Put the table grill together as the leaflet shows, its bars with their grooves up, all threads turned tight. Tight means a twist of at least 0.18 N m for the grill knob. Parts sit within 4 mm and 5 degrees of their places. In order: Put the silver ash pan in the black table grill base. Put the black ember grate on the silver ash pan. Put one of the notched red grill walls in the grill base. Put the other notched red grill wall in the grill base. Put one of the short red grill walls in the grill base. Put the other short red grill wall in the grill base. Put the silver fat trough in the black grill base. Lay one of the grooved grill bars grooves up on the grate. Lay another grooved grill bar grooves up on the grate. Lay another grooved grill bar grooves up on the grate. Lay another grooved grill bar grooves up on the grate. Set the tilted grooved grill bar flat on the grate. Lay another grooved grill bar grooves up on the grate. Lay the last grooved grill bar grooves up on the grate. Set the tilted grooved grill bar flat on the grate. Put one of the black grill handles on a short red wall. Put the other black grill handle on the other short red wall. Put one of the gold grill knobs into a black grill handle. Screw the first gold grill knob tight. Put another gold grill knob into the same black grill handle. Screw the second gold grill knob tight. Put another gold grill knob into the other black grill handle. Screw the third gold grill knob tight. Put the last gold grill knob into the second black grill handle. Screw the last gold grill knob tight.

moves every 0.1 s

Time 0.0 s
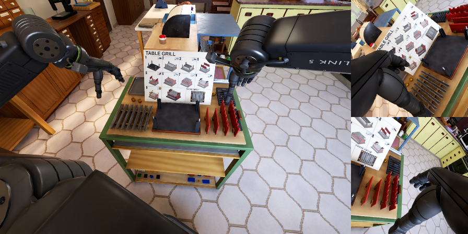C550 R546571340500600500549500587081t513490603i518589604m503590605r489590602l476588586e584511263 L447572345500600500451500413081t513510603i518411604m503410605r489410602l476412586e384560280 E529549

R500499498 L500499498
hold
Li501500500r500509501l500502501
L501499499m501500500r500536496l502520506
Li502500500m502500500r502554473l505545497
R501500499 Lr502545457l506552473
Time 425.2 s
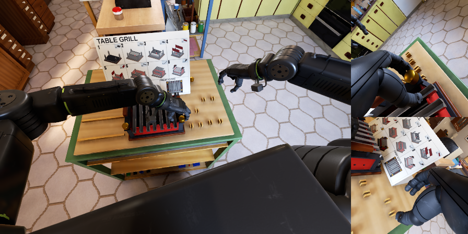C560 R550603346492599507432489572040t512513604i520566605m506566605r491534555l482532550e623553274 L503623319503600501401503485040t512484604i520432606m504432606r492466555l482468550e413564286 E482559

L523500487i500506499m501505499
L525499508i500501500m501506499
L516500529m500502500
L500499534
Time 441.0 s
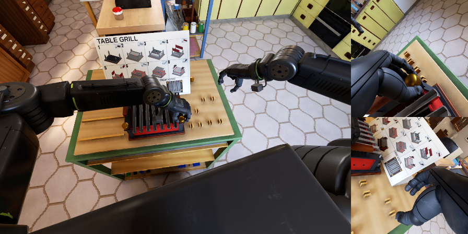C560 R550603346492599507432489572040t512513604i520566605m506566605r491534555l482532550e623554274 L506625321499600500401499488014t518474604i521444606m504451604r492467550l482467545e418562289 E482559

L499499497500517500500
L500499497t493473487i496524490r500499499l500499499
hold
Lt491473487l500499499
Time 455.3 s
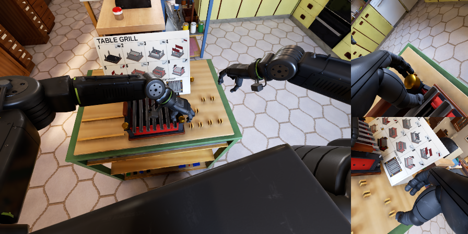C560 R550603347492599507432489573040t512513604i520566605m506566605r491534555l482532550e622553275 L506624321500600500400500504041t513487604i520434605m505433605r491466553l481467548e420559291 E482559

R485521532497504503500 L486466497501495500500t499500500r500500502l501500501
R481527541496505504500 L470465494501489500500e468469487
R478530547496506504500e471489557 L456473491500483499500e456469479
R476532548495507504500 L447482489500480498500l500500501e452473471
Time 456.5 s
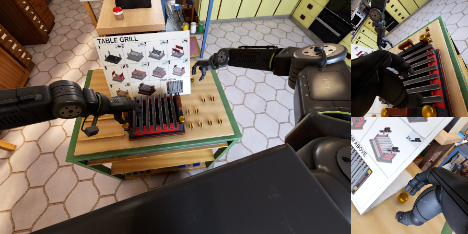C560 R528636395478597492449496586040t512513604i520566605m506566605r491534555l482532550e584562320 L459608312503600505418506443040t513487604i520434605m505434605r491466555l482468550e381543254 E482559

R485522531498505503500 L444494488501478499500
R492513516 L443495488500478499500
L443495488501478499500
L444494487501478499500
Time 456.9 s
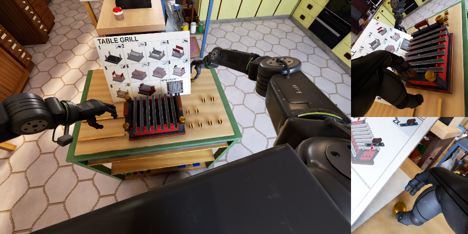C560 R525642403475596490453497588040t512513604i520566605m506566605r491534555l482532550e571571323 L439606308504600507436508423040t513487604i520434605m505434605r491466555l482468550e374545234 E482559

L444494488501478499500
R500500499 L443494489500478499500
L446495490500479499500
L450495490501481499500
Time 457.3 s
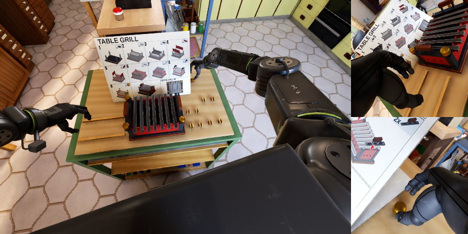C560 R525642403475596491453496588040t512513604i520566605m506566605r491534555l482532550e571571323 L419604304504599509459510409040t513487604i520434605m505434605r491466555l482468550e373548215 E482559

L463496492501486500500
L479498494500492500500
hold
R501499499 L499500499
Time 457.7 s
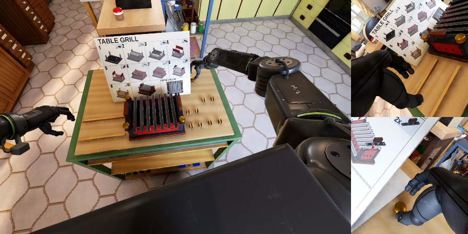C560 R525642403475596491453496588040t512513604i520566605m506566605r491534555l482532550e571571323 L410604302503599510471511405040t513487604i520434605m505434605r491466555l482468550e374549208 E482559

hold
hold
hold
hold
R501499498 L502499500
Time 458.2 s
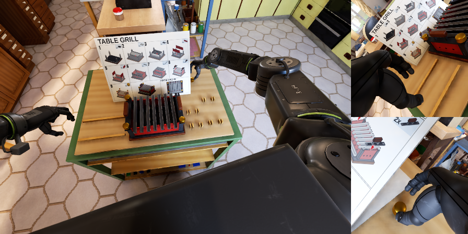C560 R525642403475596491453496588040t512513604i520566605m506566605r491534555l482532550e571571323 L409604302503599510471511405040t513487604i520434605m505434605r491466555l482468550e374549208 E482559

hold
hold
hold
hold
R501504498
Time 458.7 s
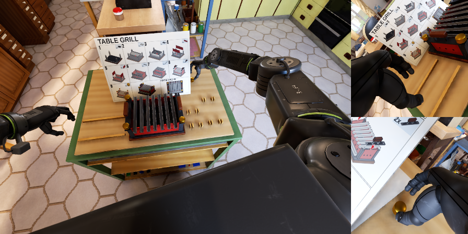C560 R525642403475596491453496588040t512513604i520566605m506566605r491534555l482532550e571571323 L410604303503599510471511405040t513487604i520434605m505434605r491466555l482468550e374549208 E482559

R501509498499500500500
R500513498
R500514499
R500513498
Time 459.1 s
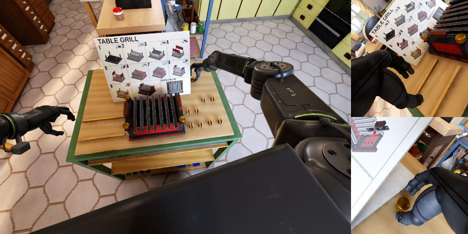C560 R525647403475596490453497588040t512513604i520566605m506566605r491534555l482532550e569574323 L410604303503599510471511405040t513487604i520434605m505434605r491466555l482468550e374549208 E482559

R501510498
R500507498
R500504499
hold
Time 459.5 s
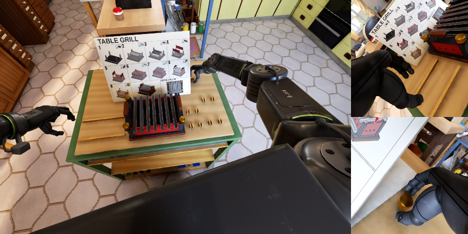C560 R525649403475596490453497588040t512513604i520566605m506566605r491534555l482532550e566577322 L410604303503599510471511405040t513487604i520434605m505434605r491466555l482468550e374549208 E482559

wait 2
Rt500503500i500497500m500498500
R501499498t500505500i500495500m500495500
Ri500495500
Rt500504500i500494500m500495500
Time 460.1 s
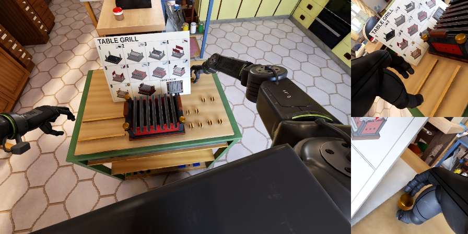C560 R525650402475596490453497588033t512517604i520562605m506562605r491534555l482532550e566577322 L410604303503599510471511405040t513487604i520434605m505434605r491466555l482468550e374549208 E482559

Rt500504500i500494500m500495500
Ri500494500m500495500
Rt500504500i500494500m500495500
Rt500504500i500494500m500495500
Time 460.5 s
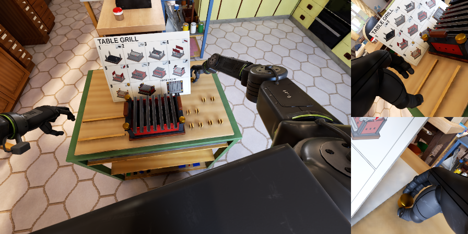C560 R525650402475596490453497588023t512520604i520555606m506556605r491534555l482532550e566577322 L410604303503599510471511405040t513487604i520434605m505434605r491466555l482468550e374549208 E482559

Rt500504500i500499500m500495500
Rt500499500m500495500
Rt501504499i499496499m500499499
Rt501509498i499493498m499498498r500500498l501500498
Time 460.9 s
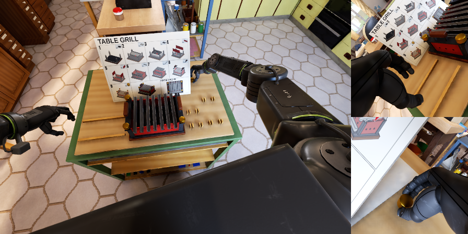C560 R525650402475596490453497588021t512520605i520554606m506553606r491534555l482532550e566577322 L410604303503599510471511405040t513487604i520434605m505434605r491466555l482468550e374549208 E482559

Rt501507499i500495499m499500499
R500498499t500507499m500499500r500500498
R500496499r500500498l500500498
R500493499i499495499r500500498
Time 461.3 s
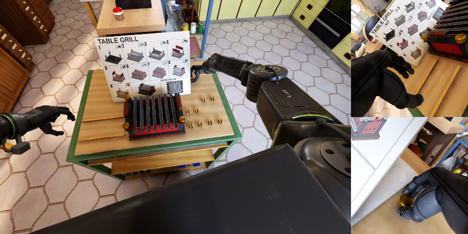C560 R525649402475596490453497588020t512521605i521553606m505554605r492534553l482533548e566577322 L410604303503599510471511405040t513487604i520434605m505434605r491466555l482468550e374549208 E482559

R501489499
R501478498m500497499r500501498l500501499
R502467495
R507463484t502508498r500501498l500501499e537464499
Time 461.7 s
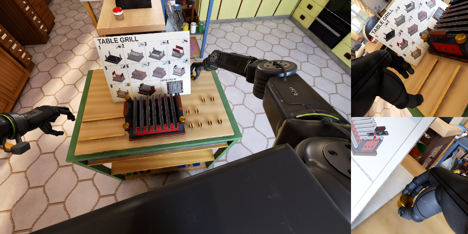C560 R525643402475596490453497588019t512521605i520553606m506553605r492535551l482533546e572572323 L410604303503599510471511405040t513487604i520434605m505434605r491466555l482468550e374549208 E482559

R513466471500500500500i499495498l500501499
R519478455t502509498i499494498r500500498l500501498
R521487445500498500500
R515490442499492501500
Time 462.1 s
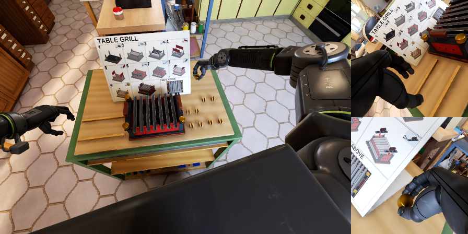C560 R530634390476597491453496588019t513521604i520553606m506553605r492535549l482534544e589557318 L410603303503599510471511405040t513487604i520434605m505434605r491466555l482468550e374549208 E482559

R505487446499486501500
R494484457499481500500
R486482469499478500500
R481481479499477500500e500500500
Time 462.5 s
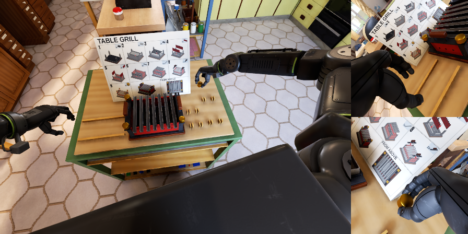C560 R530629374478597487437496578019t513521604i520553606m506553605r492535549l482534544e598555312 L410603303503599510471511405040t513487604i520434605m505434605r491466555l482468550e373549208 E482559

R478481483499476501500e494501505
R477480486500476501500
R478480486499477501500
R478480487500477500500
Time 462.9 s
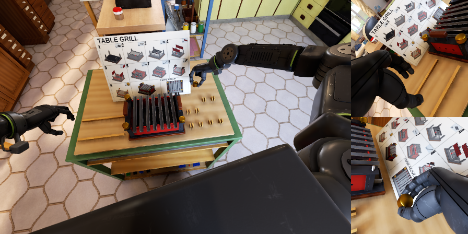C560 R523622369482597481418496557019t513521604i520553606m506553605r492535549l482534544e597555313 L410603303503599510471511405040t513487604i520434605m505434605r491466555l482468550e374549208 E482559

R478480487500477500500
R478481487500477500500
R478481487499478501500
R478481487499478501500
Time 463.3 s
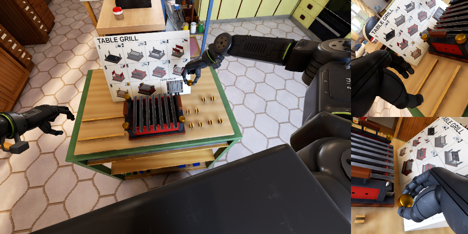C560 R515616364488597477405497532019t513521604i520553606m506553605r492535549l482534544e592555317 L410603303503599510471511405040t513487604i520434605m505434605r491466555l482468550e374549208 E482559

R478481487500478500500
R478481487500478500500e478494513
R478482487500478500500
R479492487500479500500
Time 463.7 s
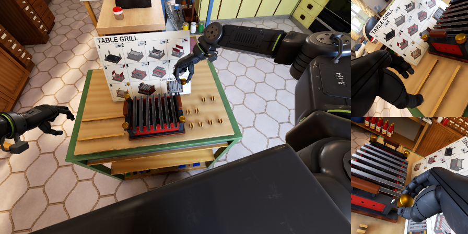C560 R508609360495596474400496506019t513521604i520553606m506553605r492535549l482534544e585553321 L410603303503599510471511405040t513487604i520434605m505434605r491466555l482468550e374549208 E482559

R481504488500481500500
R488520491500487500500
R494528495500493500500
R499524498
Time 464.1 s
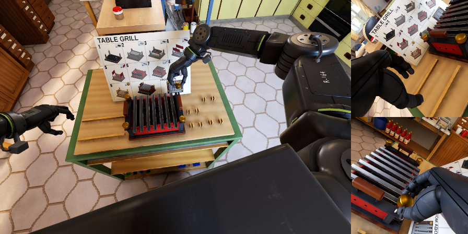C560 R503614357500596473401497488019t513521604i520553606m506553605r492535549l482534544e578556324 L410602303503599510471511405040t513487604i520434605m505434605r491466555l482468550e374549208 E482559

hold
hold
hold
hold
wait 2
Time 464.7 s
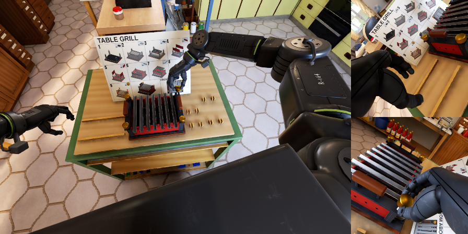C560 R502617357500596474401497487019t513521604i520553606m506553605r492535549l482534544e577558324 L410602303503599510471511405040t513487604i520434605m505434605r491466555l482468550e374549208 E482559

R501500500
hold
hold
R501499499
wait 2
R500500498503500500500
R500501497507500499500
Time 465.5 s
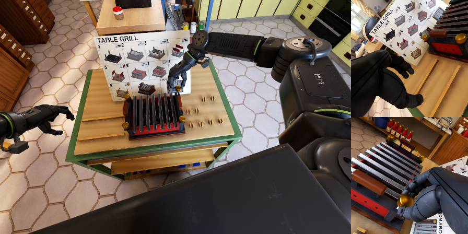C560 R503618357500597475401497487019t513521604i520553606m506553605r492535549l482534544e577558324 L410602303503599510471511405040t513487604i520434605m505434605r491466555l482468550e374549208 E482559

R500503497
R500504498
R500504499
R500504499
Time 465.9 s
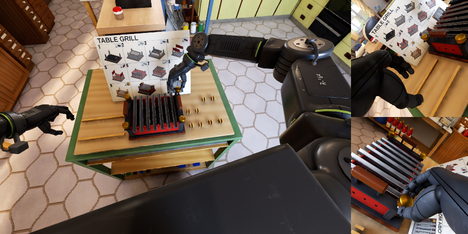C560 R502619357501598480401498487019t513521604i520553606m506553605r492535549l482534544e578558324 L410602303503599510471511405040t513487604i520434605m505434605r491466555l482468550e374549208 E482559

R500503499e497499501
R501503499
R501504499
R501505499
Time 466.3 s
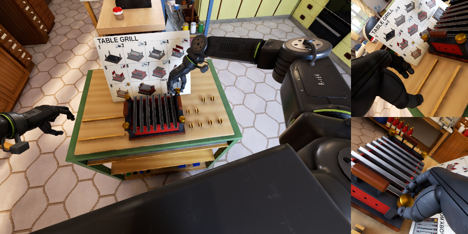C560 R502621356501598479401498487019t513521604i520553606m506553605r492535549l482534544e578558324 L410603303503599510471511405040t513487604i520434605m505434605r491466555l482468550e374549208 E482559

R500505499
R500503499
R501502499
R501500499
hold
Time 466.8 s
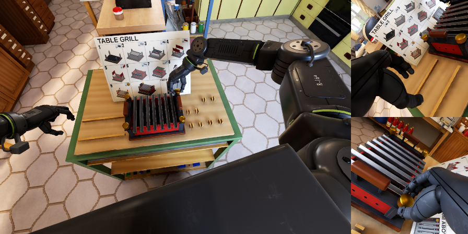C560 R502623356501598480401498487019t513522604i520553606m506553605r492535549l482534544e578559324 L410603303503599510471511405040t513487604i520434605m505434605r491466555l482468550e374549208 E482559

hold
R501500499t500504499i499497499m500498499
Rt500501500i500500501m500500501
Rt500499500i500501500m500501500
Rt500498500i500502500m500502500
Rt500498500i500502499m500503499
Rt500497500i500503500m500503500
Rt500493500i500509500m500508500r500500502l500499502
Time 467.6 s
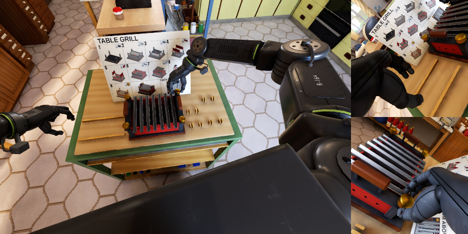C560 R502623356501598479401498487025t512519605i520556606m506556605r492535549l482534544e578559324 L410603303503599510471511405040t513487604i520434605m505434605r491466555l482468550e374549208 E482559

Rt500496500l500499503
Rr500499505
Rl500500503
Ri500500499r500499504
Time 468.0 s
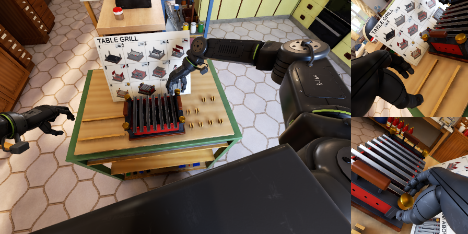C560 R502623356501598479401498487036t512515605i520564606m506563605r492534553l481533547e578559324 L410603303503599510471511405040t513487604i520434605m505434605r491466555l482468550e374549208 E482559

Rr500500502
R501500499503500501500r500500502l501500501
R501500498509500502500r500500501l501499502
R502500497513500503500l501500501
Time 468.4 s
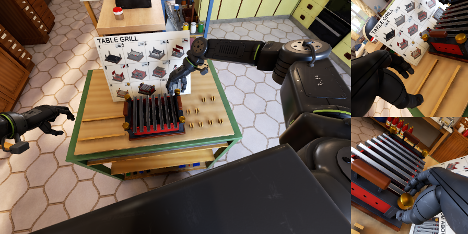C560 R502623356500599483401498487036t512515605i520564605m506563605r492534555l482533549e579559323 L410603303503599510471511405040t513487604i520434605m505434605r491466555l482468550e374549208 E482559

R502500496516500504500l500500501
R501500502513500504500
R499499513
R494499516503500501500
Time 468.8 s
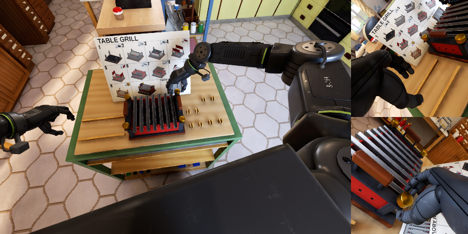C560 R502623358496600499401496487036t512515605i520564605m506563605r492534556l482533550e583559322 L410603303503599510471511405040t513487604i520434605m505434605r491466555l482468550e373549208 E482559

R487500509e485498507
R487500490
R494499470
R510498465
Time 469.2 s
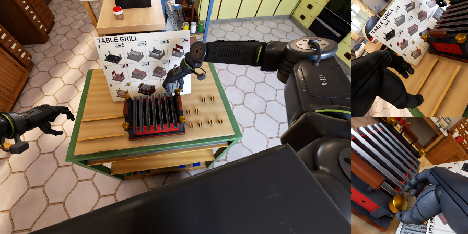C560 R499623357496600500401496487038t508513604i520564605m506563605r492534556l482533550e581557322 L410603303503599510471511405040t513487604i520434605m505434605r491466555l482468550e374549208 E482559

R527499474t505502500
R529499493t508507500
R519500513t502503500
R506500525t500501500
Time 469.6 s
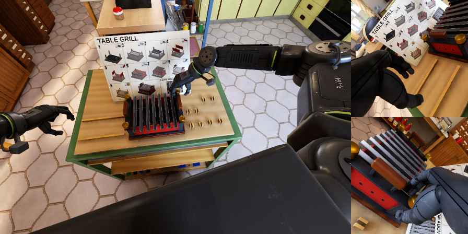C560 R506623353496600500401496487036t513515604i520564605m506565606r492534556l482533550e588557319 L410603303503599510471511405040t513487604i520434605m505434605r491466555l482468550e373549209 E482559

R498500531
R490500525m498494499e477502512
R478500511i498496500m499495499e476499512
R475499490i498495500m499499500
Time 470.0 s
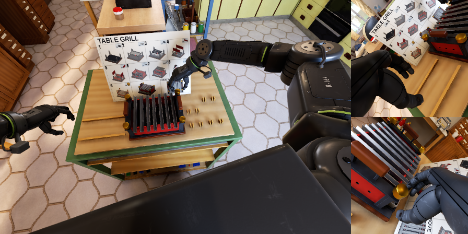C560 R503623361496600499401496486036t513515604i520565605m505563605r492534556l482533550e582558322 L410603303503599510471511405040t513487604i520434605m505434605r491466555l482468550e374549208 E482559

R485499469
R505498465i500499500m500501500
R525499474i500501500
R529499493t506506500i500501500
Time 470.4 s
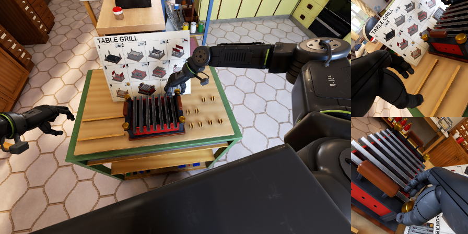C560 R502623352496600500401496487037t511513604i520563605m505564605r492534556l482533550e586557320 L410603303503599510471511405040t513487604i520434605m505434605r491466555l482468550e374549208 E482559

R519500512t502502500
R506500525
R498500531e481502510
R490500525m499493499
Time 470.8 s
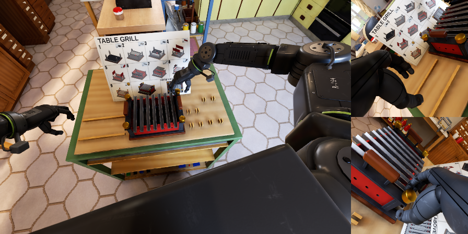C560 R506623358496600499401496486040t513515604i521568605m506567605r492534556l482533550e586558321 L410603303503599510471511405040t513487604i520434605m505434605r491466555l482468550e374549209 E482559

R478500511i499495500
R475500490i499494500m500499500
R484499469i500498500
R504498465i501500500
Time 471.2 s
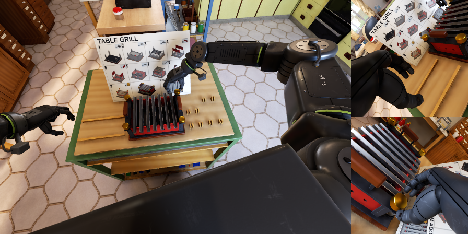C560 R499623357496600499401496487037t510513604i520563605m505563605r492534556l482533550e581558322 L410603303503599510471511405040t513487604i520434605m505434605r491466555l482468550e374549208 E482559

R525499474t503502500i500501500e527494487
R529499493t505506500i500501500
R520499513
R506500525t500501500
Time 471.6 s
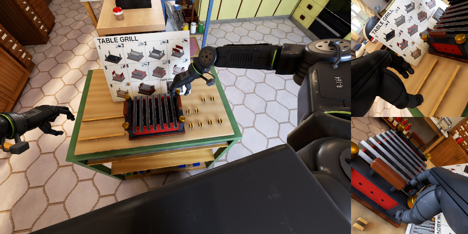C560 R506623353496600500401496487037t513515604i520563605m506566605r492534556l482533550e588557319 L410603303503599510471511405040t513487604i520434605m505434605r491466555l482468550e373549209 E482559

R498500531
R490501525m498493499
R478500511
R475499490i499495500m500499500
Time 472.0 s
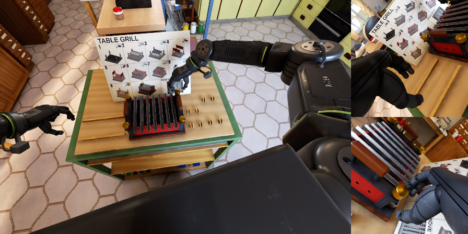C560 R503623361496600499401496486036t513515604i520565605m505563605r492534556l482533550e582559322 L410603303503599510471511405040t513487604i520434605m505434605r491466555l482468550e374549208 E482559

R484498469i500499500e502492500
R505499465
R525499474t503502500m500501500
R529499493t506506500
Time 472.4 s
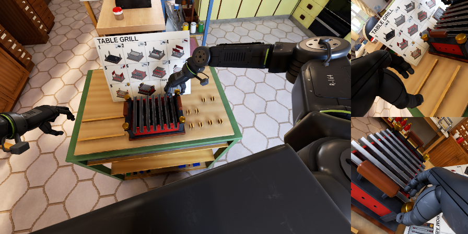C560 R502623352496600500401496487037t511513605i520564605m505563605r492534556l482533550e586556320 L410603303503599510471511405040t513487604i520434605m505434605r491466555l482468550e374549208 E482559

R519500513t502502500
R506501525
R499500531
R491500525m499493499
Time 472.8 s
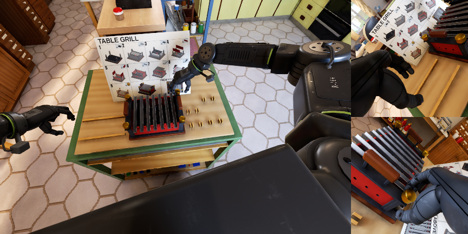C560 R506623358496600499401496486039t513515604i521568606m506567606r492534556l482533550e586558321 L410603303503599510471511405040t513487604i520434605m505434605r491466555l482468550e374549209 E482559

R478500511e476499512
R475499490i498494499m500499500
R484498469i499498500
R504498464
